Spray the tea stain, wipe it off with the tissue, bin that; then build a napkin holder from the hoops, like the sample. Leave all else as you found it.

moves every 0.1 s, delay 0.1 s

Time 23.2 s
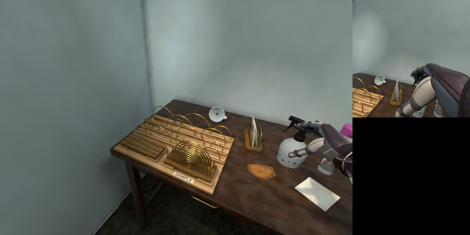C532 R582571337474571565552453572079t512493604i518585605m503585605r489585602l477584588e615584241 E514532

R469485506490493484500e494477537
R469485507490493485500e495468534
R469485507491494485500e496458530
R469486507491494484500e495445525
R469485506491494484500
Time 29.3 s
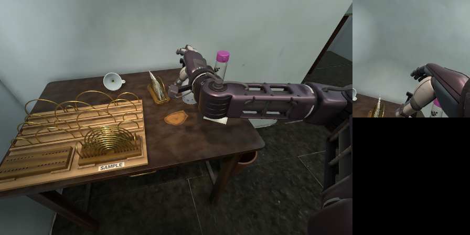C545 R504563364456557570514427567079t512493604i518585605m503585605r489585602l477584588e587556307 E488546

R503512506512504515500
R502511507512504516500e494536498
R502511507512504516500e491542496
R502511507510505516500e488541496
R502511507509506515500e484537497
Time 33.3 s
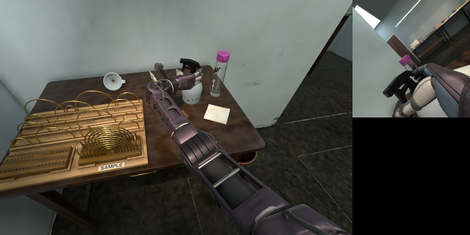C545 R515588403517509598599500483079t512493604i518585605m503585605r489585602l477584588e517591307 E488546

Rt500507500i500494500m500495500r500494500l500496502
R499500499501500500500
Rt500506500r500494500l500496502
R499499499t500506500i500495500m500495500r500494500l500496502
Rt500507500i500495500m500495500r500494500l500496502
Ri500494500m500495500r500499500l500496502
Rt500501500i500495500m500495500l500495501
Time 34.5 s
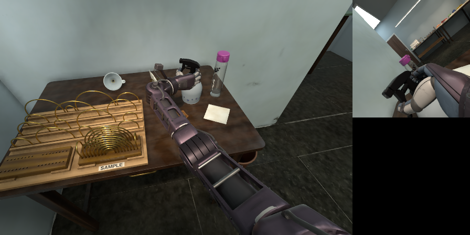C545 R515588403517508598599500483056t512502604i518571605m504572606r489578602l477570592e517591307 E488546

Rt500506500i500497500m500500499r500499500l501500500
Rt500510501i500496500m500500499r500498500l500501500
hold
Rm500498500
Rl500499500
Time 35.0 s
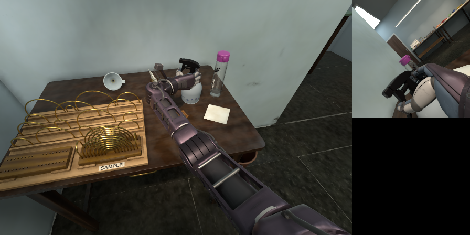C545 R515588403517508598599500483055t513503605i518571605m504572605r489577602l477568592e517591307 E488546

Rr500498500
hold
R500498499
R500492499
R500485498
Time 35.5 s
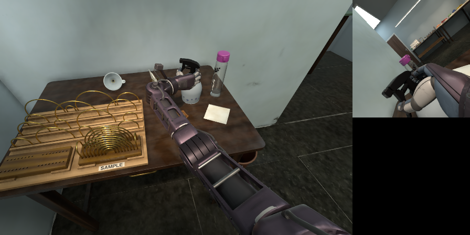C545 R515588403517508598599500483055t513503605i518571605m504571605r489576602l477568592e517591307 E488546

R503479495500500498500
R508478490499499495500
R517485482498499488500e519526489
R524494474498499483500e525538480
R529500470498498480500t499508500i500496500l501499500e526542473
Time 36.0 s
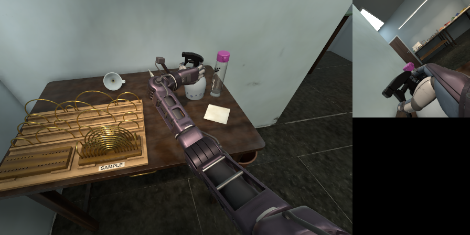C545 R519580400516509598598492484055t513503605i518571605m504571605r489576602l477568592e522597306 E488546

R530501469498498480500e524540468
R531501468498499479500e526536467
R530501468499499480500e533530470
R530501468498499480500
R530501469498499480500
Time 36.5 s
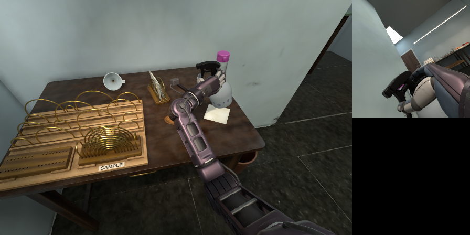C545 R535581385516508598590458489055t513503605i517570605m504571605r489576602l477568591e536616290 E488546

R530501469498498480500
R529501470498498480500
R524501474498499483500
R518501480499500487500
R510500488500500492500
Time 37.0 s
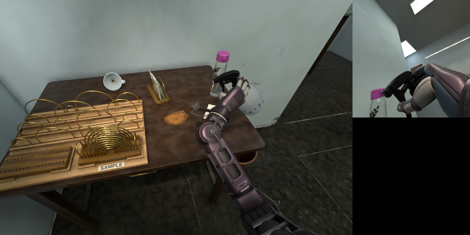C545 R549582370515507599571430494055t513503605i517570605m504571605r489576602l477568592e559623275 E488546

R505499494500500496500t497508500
R502499497500500498500
hold
R500499499500500499500
hold
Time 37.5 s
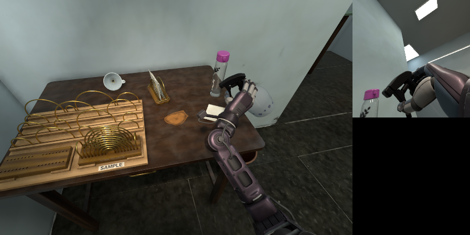C545 R553582366515506599566425494055t513503605i517570605m504571605r489576602l477567592e565623272 E488546

hold
hold
hold
Rt498516499i501492500m500496500r501498500l499499500
Rt499528496i501486498m500493499r501496500l499498500
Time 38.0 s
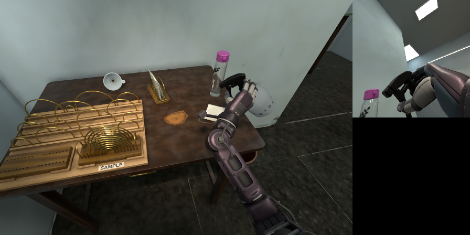C545 R553582366515506599565425494055t513503605i517570605m504571605r489576602l477567592e565623272 E488546

Rt500536493i500482498m500491499r501495500
Ri500483497r500495500l500499500
Rt501532491i500479496m500488498r500494500l500497500
Rt501530491i500477495m500487498r500494500
Rr500494500
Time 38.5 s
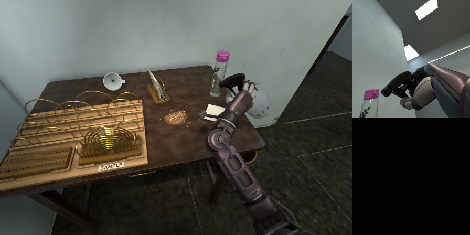C545 R553582366515506599565425494042t512513604i518567605m503567605r490572602l477565591e565623272 E488546

Rt501531491l500497500
hold
Rt501533491i500481496m500491498r500495500l500497500
hold
hold
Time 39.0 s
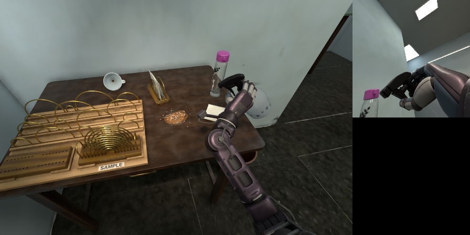C545 R553582366515506599565425494041t512511605i518565605m503565605r489569602l476562591e565623272 E488546

R483495514500498507500
R467491528501497514500e462495532
R457488535501496517500e452491538
R458489535501496518500e453486536
R461491534501496518500e455483533
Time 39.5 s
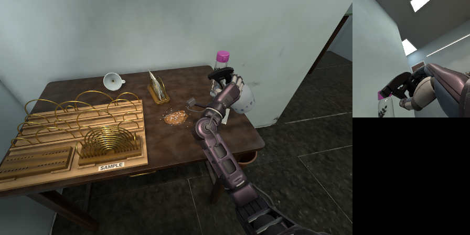C545 R543580376511507599577436496041t513511605i518565605m503565606r489569602l476561592e552621281 E488546

R464494534501496518500e459479529
R469499533501496518500e464479525
R476503530501496518500e471480520
R480507529500496518500e476480518
R481509529500496518500
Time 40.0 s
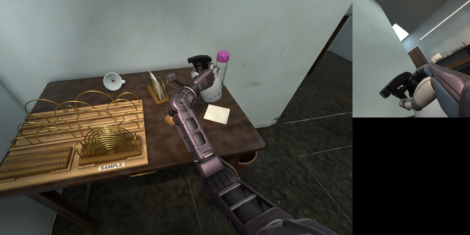C545 R526578393502508600593464500041t513511605i518565605m503565606r489569602l476561592e532611295 E488546

R482512528501496518500
R484514525501496517500e491478517
R490516516500498510500e499485512
R497516506500499504500
R500512501
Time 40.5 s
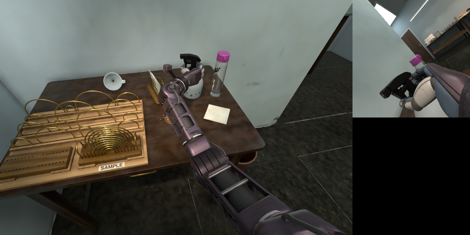C545 R517585406495506600599492506041t512511605i518565605m503565606r489569602l476561592e525601304 E488546

R500506499
R499502499
Rt500526494i500486497m501493498r500497499
R499501499t500509499i500495499m500498499r500499500l500499500
Rt500499500i500501500m500501500r500501500l500501500
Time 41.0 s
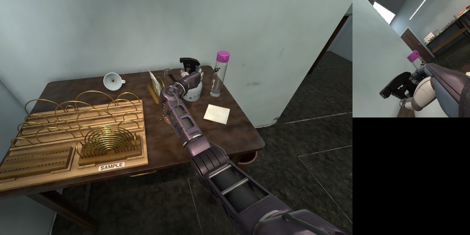C545 R517588407494506600599492507042t512511605i518565606m503565606r489569602l476561592e525601304 E488546

Rt500497500i500503500m499503500r500503500l500504500
Rt498499500i500504500m500504500r500504500l500505500
Rt496498500i500509500m500510500r500510500l498516499
Rt496500500i500510499m500510499r500510500l500514499
Rt496501500i500508499m500509499r500506500l501507499
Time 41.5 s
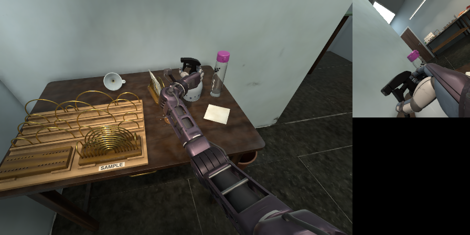C545 R517589407494506600599493507058t514501604i518572606m503572606r489576602l476569592e525601304 E488546

Rt500502500i500501500r500498500l502501500
R500501499i500498500m500499500r500494500
R500503499i500497500m500496500
Ri500498500
Rt500494500i500506500m500504500r500506500l499505498
